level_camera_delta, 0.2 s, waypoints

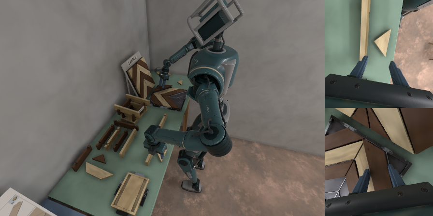R -20 781 1257, -25 94 -24, -45 11 89, 47. L -42 759 511, 6 99 13, 90 1 -43, 56. Base. Camera 837, -1 64 77, 100 2 0

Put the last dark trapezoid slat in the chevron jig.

R498516502499500502492 L510490520506494512500 B500500500
